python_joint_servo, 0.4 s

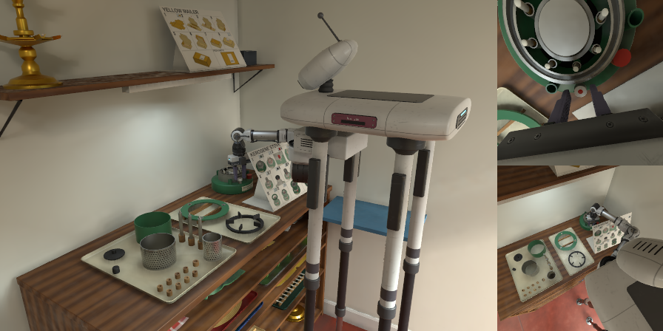R joints 71 95 -91 96 -85 89 48, 730 -211 952, 0 -1 -100, -40 -91 1, 36. Torso joints 665. Base. Camera -401 1225 1613, 57 -76 -31, -80 -59 -2
arm.servo_j([1.244, 1.666, -1.581, 1.675, -1.480, 1.558, 0.846])
arm.gripper.move(0.036)
torso.move(0.665)
base.move(0.000, 0.000, 0.000)

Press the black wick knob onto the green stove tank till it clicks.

arm.servo_j([1.208, 1.712, -1.512, 1.749, -1.408, 1.598, 0.810])
